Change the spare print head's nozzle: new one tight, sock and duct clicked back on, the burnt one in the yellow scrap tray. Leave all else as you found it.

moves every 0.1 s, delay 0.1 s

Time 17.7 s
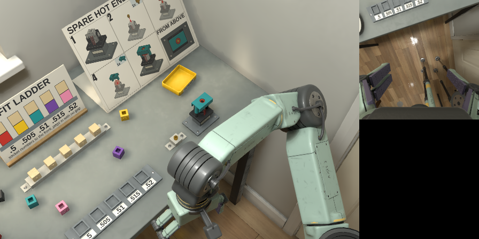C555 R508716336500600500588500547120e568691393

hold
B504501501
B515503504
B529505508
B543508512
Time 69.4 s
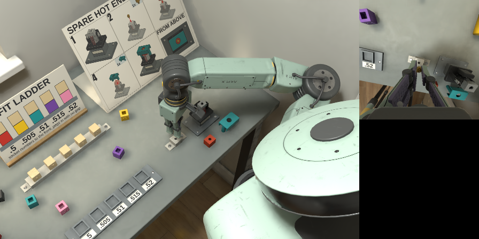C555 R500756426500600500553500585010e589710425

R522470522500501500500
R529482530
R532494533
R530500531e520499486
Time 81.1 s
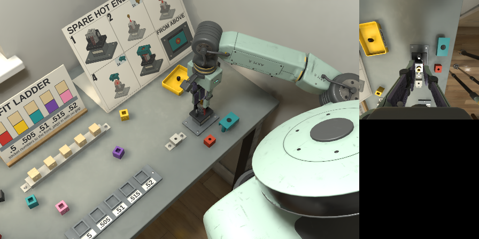C555 R519751444500600500585500448019e602708415

R500500501500439500500e499501501
R500500501500438500500e500497499
R500500500500440500500e499501501
R500500500500439500500
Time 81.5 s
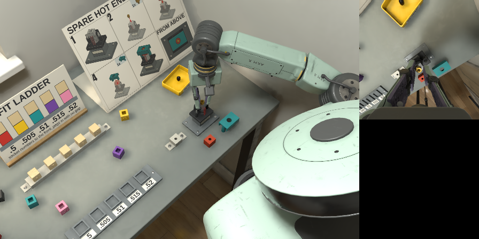C555 R519751445500600500594500534019e602708415

R499500500500448500481
R500500500500489500500
R500500500500534500500e502484493
R500500500500557500500
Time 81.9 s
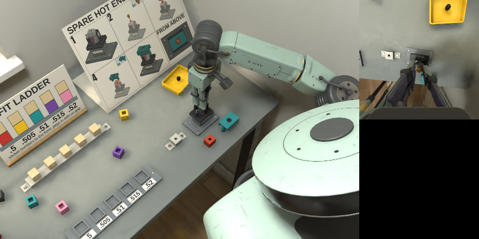C555 R519751445500600500572500569012e602710416

R500500500500562500500
R500500500500560500500
R500500500500560500500
R500500500500561500500e499487494
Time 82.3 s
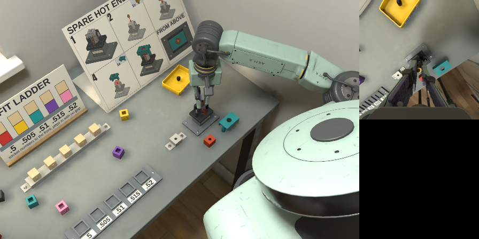C555 R519751444500600500599500487010e603700411

R499500500500562500500e499498500
R499500500500562500500e499501501
R499500500500561500500e499503502
R499500500499560500500e500502501
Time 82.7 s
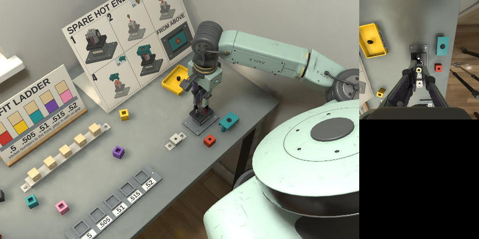C555 R519751444500600500551500414010e602700411

R499500500499561500500e499499500
R499500500500560500500e500501501
R499500500500562500500e500498499
R499500500500562500500e499500501
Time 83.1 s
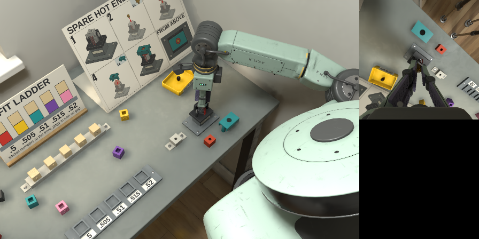C555 R519751444500600500464500407010e602699411

R499500500500560500500e500504502
R499500501500560500500e500501501
R499500501500560500500e499502502
R499500501500561500500e500498499
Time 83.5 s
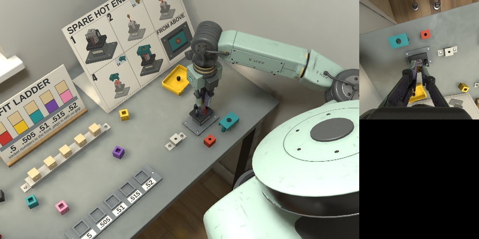C555 R519751444500600500405500470010e602700412

R499500501500561500500e500500500
R500500501500562500500e500500500
R500500501499561500500e500499500
R500500501500560500500e501501500
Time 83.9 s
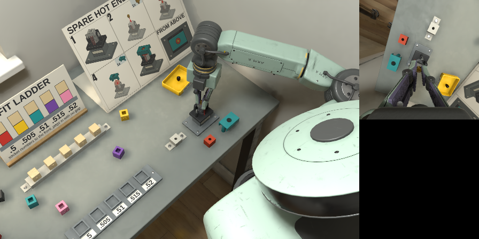C555 R519751445500600500417500555010e602700412

R500500501500558500500e500498499
R500500500500537500500
R499500500500513500500
hold
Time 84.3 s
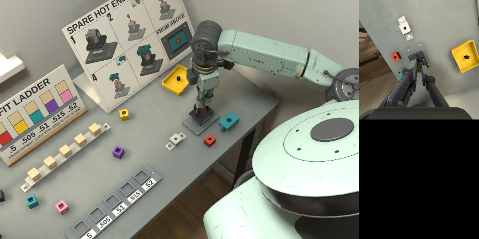C555 R519751445500600500468500595010e602698411

hold
R499500500500475500510
R499499500500450501509
R499500500500440501500e500528513
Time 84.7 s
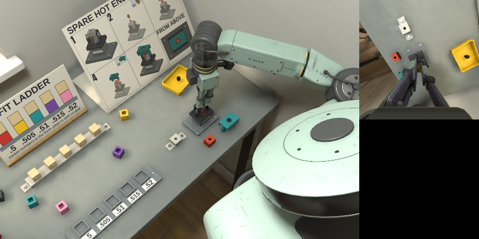C555 R518751445500600500447500585013e602702413

R500500500500438500500e500523510
R500500499500439500500e499509504
R500500499501440500500e500503501
R500500500501440500500e500500500
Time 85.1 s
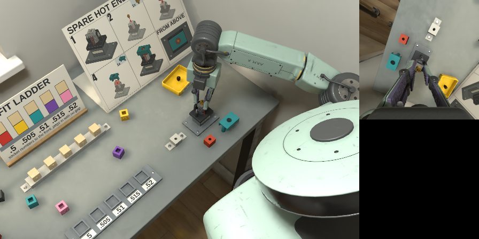C555 R518751444500600500401500511019e602708415

R500501500500439500500e500497499
R501500500500438500500e500500500
R501500500500439500500e501501500
R500500499500439500500e500503501
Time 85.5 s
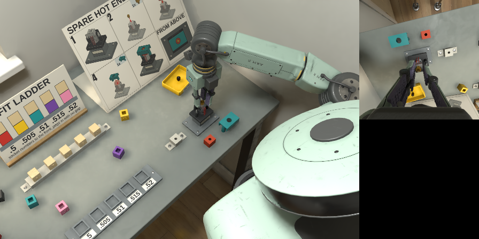C555 R518751444500600500430500429019e602708415

R500500499500440500500e501497498
R501500500500440500500e501502500
R501500500500439500500e501501500
R500500501500440501500e501501500
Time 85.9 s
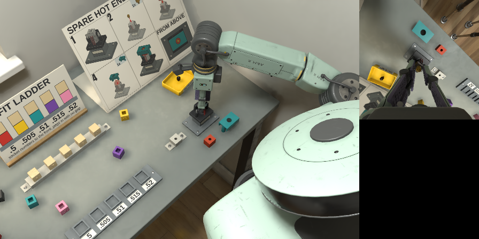C555 R519751444500600500511500401019e602709416

R500500500501438500500e501496498
R501500500501438500500e501497498
R501500500500440500500e500500500
R500500501500440500500e500502501
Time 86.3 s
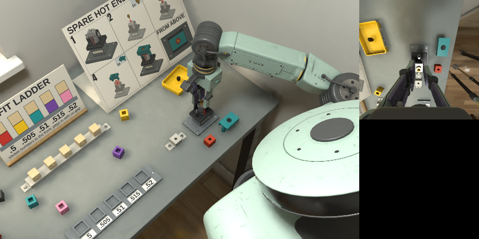C555 R519751444500600500585500447019e603708415

R499500501500438500500e499503502
R500500500500440500500e500498499
R500500500500439500500e500500500
R500500501500439500500
